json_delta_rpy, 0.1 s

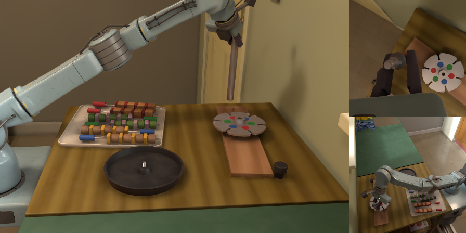R 785 136 240, 49 41 -76, 64 -77 0, 21. Base. Camera 472 -958 510, 10 90 -42, 99 -11 2

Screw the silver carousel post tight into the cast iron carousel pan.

{"arm": {"position": {"x": -16.7, "y": -10.7, "z": 2.5}, "rotation": {"roll": 0.1, "pitch": 0.0, "yaw": 2.3}, "grip": 0.17}}
